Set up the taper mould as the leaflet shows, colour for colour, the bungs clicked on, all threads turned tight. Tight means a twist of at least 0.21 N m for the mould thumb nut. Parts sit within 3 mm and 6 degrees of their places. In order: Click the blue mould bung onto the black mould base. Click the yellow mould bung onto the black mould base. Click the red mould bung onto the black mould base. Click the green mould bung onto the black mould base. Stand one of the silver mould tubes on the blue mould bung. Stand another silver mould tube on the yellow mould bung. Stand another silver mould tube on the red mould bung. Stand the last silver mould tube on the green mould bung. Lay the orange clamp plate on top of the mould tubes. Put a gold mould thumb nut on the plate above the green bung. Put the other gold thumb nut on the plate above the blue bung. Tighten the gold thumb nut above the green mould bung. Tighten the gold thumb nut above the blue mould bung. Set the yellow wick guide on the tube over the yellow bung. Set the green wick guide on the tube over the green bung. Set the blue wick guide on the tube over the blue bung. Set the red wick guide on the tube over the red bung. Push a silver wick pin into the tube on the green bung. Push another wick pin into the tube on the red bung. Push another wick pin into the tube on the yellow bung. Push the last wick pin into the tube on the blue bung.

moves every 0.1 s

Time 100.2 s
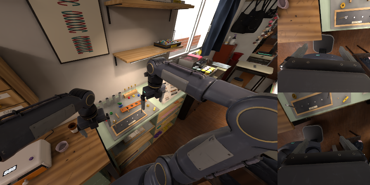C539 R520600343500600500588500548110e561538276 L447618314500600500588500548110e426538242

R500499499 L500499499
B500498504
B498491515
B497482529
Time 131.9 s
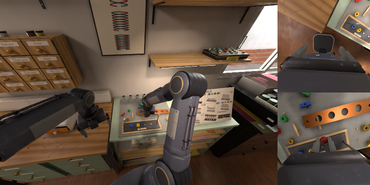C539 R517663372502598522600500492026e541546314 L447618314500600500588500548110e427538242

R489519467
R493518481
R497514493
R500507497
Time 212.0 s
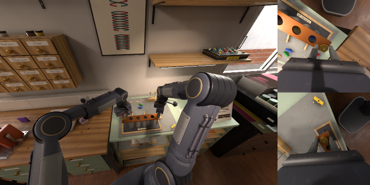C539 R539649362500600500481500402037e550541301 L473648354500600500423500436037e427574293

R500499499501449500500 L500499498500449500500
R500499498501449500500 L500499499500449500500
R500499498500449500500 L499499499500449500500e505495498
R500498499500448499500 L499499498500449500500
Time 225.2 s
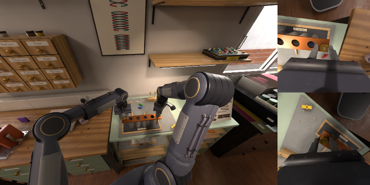C539 R539649362500600500437500423037e548541302 L473649354499600500402500480037e425576293

R500499499500465500500 L499500499500464499500
R499499499500454500500 L500499498500454500500e504496499
R499499499500449500500 L500499498500449500500
R500499499501449500500 L499500499500449500500
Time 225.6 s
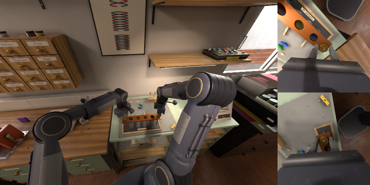C539 R539650362500600500491500400037e550541302 L473649354500600500430500429037e427574292

R500498499501449500500 L499500499500449500500
R499498498500448500500 L500499499500448500500
R499499499500450500500 L500499498500450500500
R500499499500448500500 L500499498500448500500
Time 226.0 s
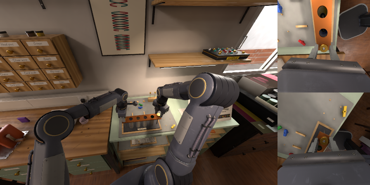C539 R539649362500600500570500429037e552542302 L473649354500600500510500400037e431570291

R500499499500449500500 L499499498500449500500
R500499499501449500500 L500499499500449500500
R500499498501449500500 L500499499500449500500
R499499498500449499500 L500499499500449500500e508496498
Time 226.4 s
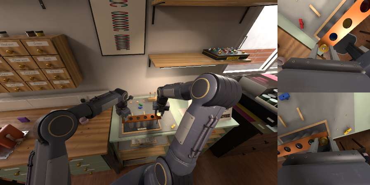C539 R539649362499600500600501499037e554542301 L473649354500600500577500436037e435567289

R499499499500450499500 L499499498500450500500
R500499499500450500500 L499499499500450500500
R500499498500448500500 L500499498500449500500
R500499498500449500500 L500499498500449500500
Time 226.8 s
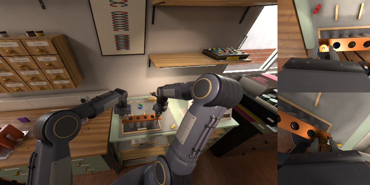C539 R539649362500600500572500569037e555542302 L473649354500600500600500508037e440564288

R499499499500450500500 L500499499500449500500
R499499499501449500500 L500499499500449500500
R500499499501449500500 L499500498500449500500
R500499499500449500500 L499500498500450500500
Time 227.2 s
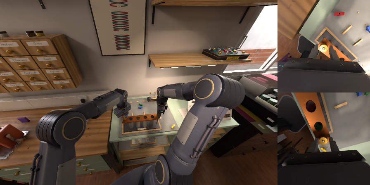C539 R539649362500600500502500600037e556543302 L473649354500600500565500576037e445562286

R499499499500449500500 L500499499500450500500
R500499498501450500500 L500499499500450501500
R500499498501449500500 L500499499500449501500e512499498
R499499499500449500500 L500499498500449500500
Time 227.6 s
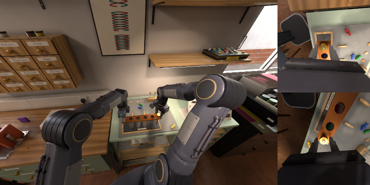C539 R539649362499600500432500574037e558543302 L473649354500600500494500600037e451561285

R499499499500449499500 L499500499500449500500
R500499499501450500487 L499500499500450500487
R500500498500462500500 L500499498501462500500
R500500498500477500500 L500499498501477500500
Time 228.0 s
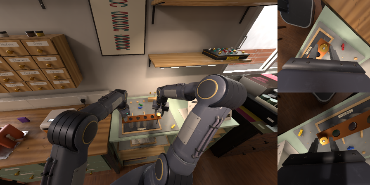C539 R539650362500600500402500519033e559544302 L473649354500600500436500576035e457560283

R499500499500489500500 L499500499500489500500
R500499499
hold
R500499499501500500500 L500500498500500500495
hold
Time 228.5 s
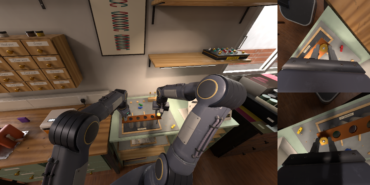C539 R539650362500600500401500513028e559544302 L473649354500600500431500572029e458560283

hold
R500499499500511500500 L500500498500511500500
R500499499500524500500 L500500498500524500500
R500499499500536500500 L499500498500537500500
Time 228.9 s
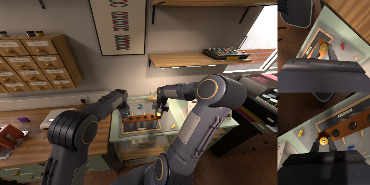C539 R539650362500600500403500524028e559544302 L473649354500600500440500580029e456560283

R500499499500546500500 L499500498500546500500
R500499499500550500500 L499500498500550500500
R499499499500551500500 L499500499500552500500
R499499499500552500500 L499500499500552500500
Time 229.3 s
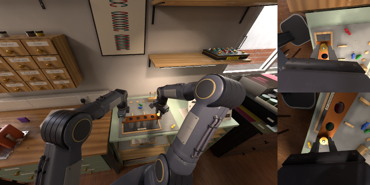C539 R539650362500600500448500586028e557543302 L473649354500600500515500599029e450561285

R499499499500552500500 L499500499500551500500
R499499499500551500500 L500500499500551500500
R499499500500551500500 L500500499500551500500
R499499500500551500500 L500500499500551500500
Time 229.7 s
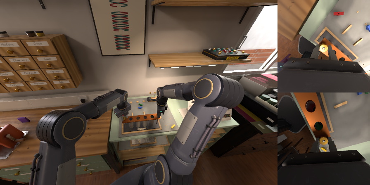C539 R539650362500600500524500597028e556543302 L473649354500600500580500561029e445562286

R499499500500551500500 L500499499500552500500e484508506
R499499500500551500500 L500499499500551500500
R499499500500552500500 L500499499500552500500
R499499500501550501500 L500499499500550500500
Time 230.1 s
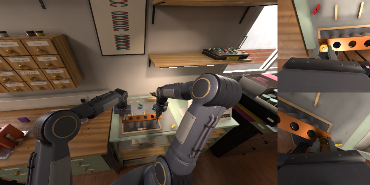C539 R539649362500600499580500560028e554542302 L473649354500600500600500496029e439565288

R500499500501551500500 L500499499500551500500
R500499499500551500500 L500499499500551500500
R500499499500551500500 L500499499500551500500
R500499499500550500500 L500499499500550499500
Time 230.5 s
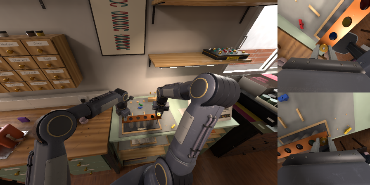C539 R539650362500600500597500477027e553542302 L473649354499600500561501421029e434567289

R500499499500551500500 L500499499500551499500
R499499499500552500500 L500499499500552500500
R499498499500551500500 L500499499500550500500
R499498499500551501500 L500499499500550500500
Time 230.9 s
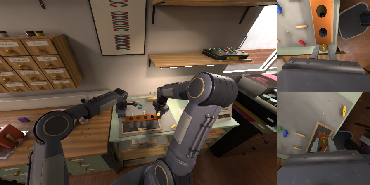C539 R539650362500600500554500416027e551541302 L473649354500600500488500401029e430571291

R499498499500551501500 L501499499500551500500
R499498499500551500500 L501499499500552500500e491512506
R499498500500552500500e498500501 L500499498499552500500
R499498500500552500500 L500499498499551499500
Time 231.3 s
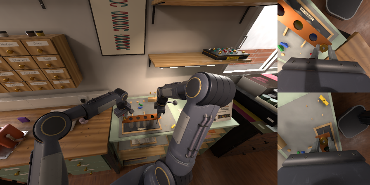C539 R539650362500600499479499402027e550541302 L473649354499600500422500438029e426575293

R499498500501549500510 L500499498500549499510
R499498500501537500500 L500499498500538500508
R499498500500521500500 L500499498500521500500
R499498500500500500500 L500499498500500500500
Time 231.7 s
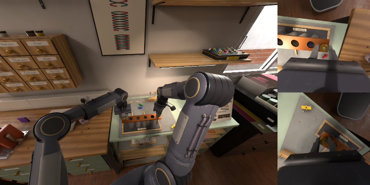C539 R539650362500600500430500428030e548541302 L473649354500600500401500488039e424577294

R499498500501481500500 L499499499500481500500
R500500499501464500500 L500499499500464500500
R500500498500454500500 L500499498500453500500
R500499498500449500500 L500499498500449500500
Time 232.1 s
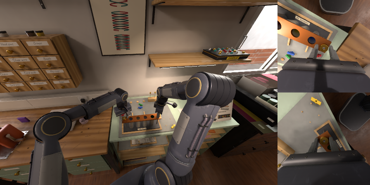C539 R539650362500600500471500404037e550541302 L473649354500600500417500444037e427575293

R500498499500449500500 L499500499500449500500e505494498
R499499498500449500500 L499499499501449500500
R499500499500448500500 L499499499500449500500
R500499499500449500500 L500499498500450500500
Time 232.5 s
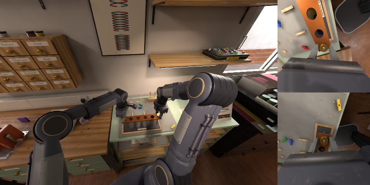C539 R539650362499600500538500408037e551542302 L473649354500600500472500404037e429572291

R500499499501450500500 L500499499500449500500
R500499498501450500500 L500499498500449500500
R500499498500449499500 L500499499500449500500
R500499499500448499500 L500499499500449500500e508496498
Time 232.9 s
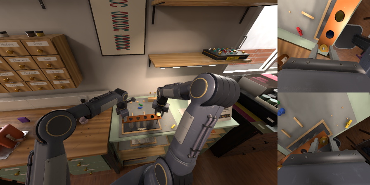C539 R539650362500600500595500470037e553542302 L473649354500600500555500417037e434568290

R499499499500449500500 L500499499500449500500
R499499499500449500500 L499499498500449500500
R500498498500449500500 L499499498500450500500
R500499498500450500500 L499499498500450500500
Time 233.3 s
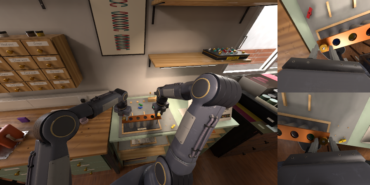C539 R539650362500600500589500546037e555542302 L473649354500600500598500480037e438565288

R500499499501450500500 L500499499500450500500
R499499499501449500500 L500499499500449500500
R499499498500449500500 L500500499500449500500
R500499498500450499500 L500500498500450500500
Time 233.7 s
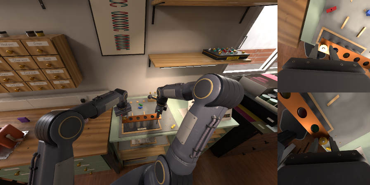C539 R539650362500600500541500591037e556543302 L473649354500600500589500545037e444563286

R500499499500448500500 L500499498500448500500
R500499499500448500500 L499499499500448500500
R500499499501449500500 L499499499500449500500e511499498
R499499499501448500500 L500499498500449501500
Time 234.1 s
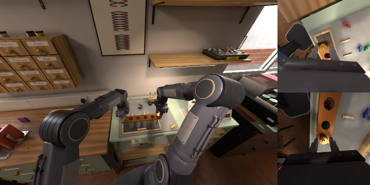C539 R539650362500600500456500590037e557543302 L473649354500600500522500597037e449561285

R499499499500449500500 L500499498500449501500
R500499499500449500500 L500499499500448500500
R500499499500452500483 L499500499500452500483
R499500498501462500500 L499500498500462500500
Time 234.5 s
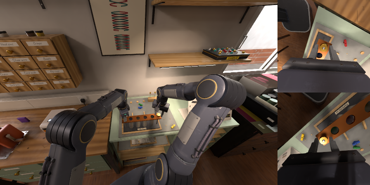C539 R539649362499600500410500543037e559544302 L473649354500600500456500590037e456560283

R499500498501476500500 L500500498501476500500
R500499498500488500500 L500500499501488500500
R500499499500496500500
hold
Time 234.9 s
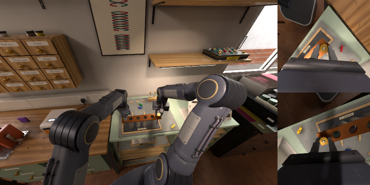C539 R539650362499600500401499512028e559544302 L473649354500600500430500572029e458560283

hold
hold
hold
R500499499500512500500 L500499499500512500500
R500499499500524500500 L500499499500524500500
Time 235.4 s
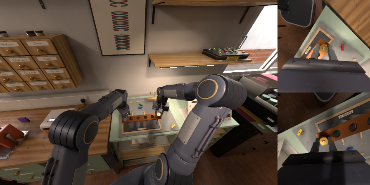C539 R539650362499600500403499525028e559544302 L473649354500600500440500580029e457560283

R500499499500536500500 L500499499500536500500
R500499499500546500500 L500499499500546500500
R500499499500550500500 L500499499500550500500
R499499499500550500500 L500499499500550500500
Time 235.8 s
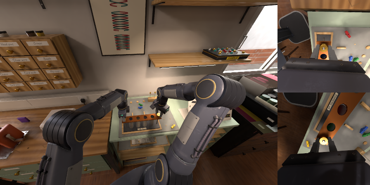C539 R539650362500600500441500580028e558543302 L473649354499600500505500600029e452561284

R499499499500551500500 L500499499500551499500e482503505
R499499499500551500500 L500499499500551499500
R499499499500552500500 L500499499500552499500
R499499499500552500500 L500499499500552500500
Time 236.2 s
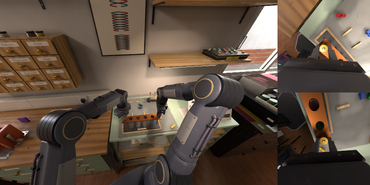C539 R539650362500600500504500600028e556543302 L473649354500600500566500575029e446562286

R499499500500552500500 L500499499500552500500
R499499500500551501500 L500499499500550499500
R499499500500551501500 L500499499500551500500
R499499500500552501500 L500499499500552500500
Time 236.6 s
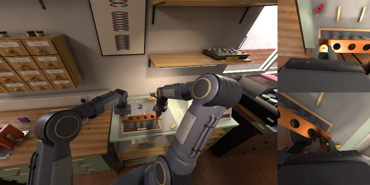C539 R539650362500600500580500560028e555542302 L473649354500600500600500496029e440564288

R499498500500551500500 L500499499500551500500
R499498501500551500500 L500499499500551500500
R500498501500552501500 L500499499500552500500e486510505
R500498501501551500500 L500499499500551500500
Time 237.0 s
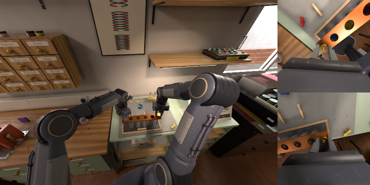C539 R539650362500600499600500497028e553542302 L473649354500600500576501435029e435567289

R500498501501552500500 L500499499500552500500
R500498501501551500490 L500499499500551500500
R500498501501551500500 L500499499500551500500
R500498501501550500500 L500498499500550500500
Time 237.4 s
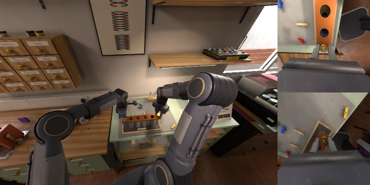C539 R539650362500600499562500422028e551542302 L473649354499600501498501400029e431570291

R501498500501551500500 L500498499499551500500
R501498500501552500500 L500498499499552500500
R501498500500552500500 L500498499500551499500
R500499499500493500500 L500499499500493500500
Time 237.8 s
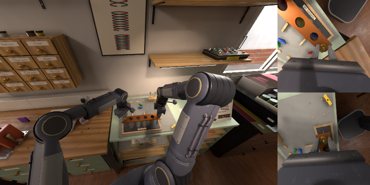C539 R539650362499600500502500400028e550541302 L473649354500600500437500422027e428574292

hold
hold
hold
hold
R500499499500507500500 L500500499500507500500
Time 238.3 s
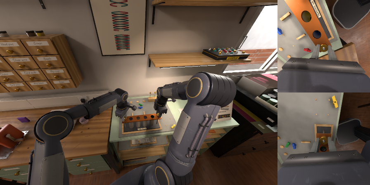C539 R539650362499600500524500403027e550541302 L473649354499600500456500410027e429572292

R500499499500513500500 L500500499500513500500
R500499499500515500504 L500500499500514500500
R500499499500513500500 L500499499500512500500
R500499498500508500500 L500499499500507500500
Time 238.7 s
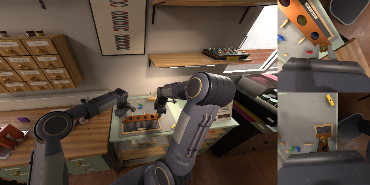C539 R539650362499600500507500400027e550541302 L473649354499600500441499419027e428573292

hold
hold
hold
hold
R500499498500502500513 L500499499501501500513
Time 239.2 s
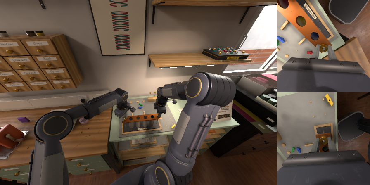C539 R539650362499600500505500400027e550541302 L473649354499600500440499420027e428573292

hold
R500499499
hold
hold
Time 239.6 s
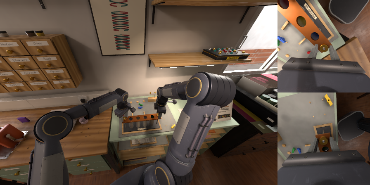C539 R539650362499600500504500400040e550541302 L473649354499600500439500421040e428573292

L499500498
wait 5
R499499498
hold
hold
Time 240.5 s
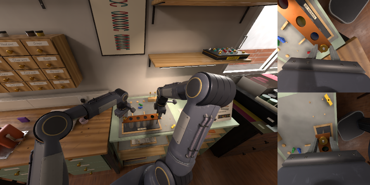C539 R539650361499600500504500400040e550541302 L473649354499600500439500421040e428573292

hold
L499499499500500500480
hold
hold
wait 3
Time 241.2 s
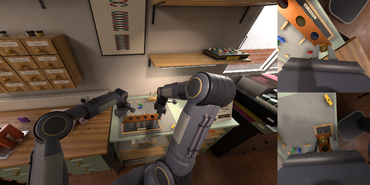C539 R539650361499600500504500400040e550541302 L473649354499600500439500421027e428573292

L500499498500504500500
L500499498500510500500
L500499498500514500500
L500499498500514500500
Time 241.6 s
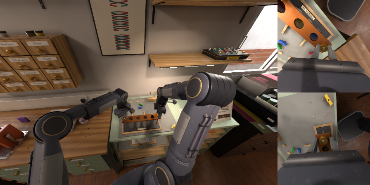C539 R539650361499600500504500400040e550541302 L473649354499600500431500428027e428573292

L500499498500511500500
hold
hold
L500499498500502500513
hold
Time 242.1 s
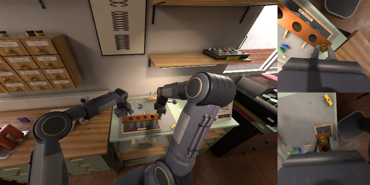C539 R539650361499600500504500400040e550541302 L473649354499600500425500434027e427574292

hold
hold
hold
hold
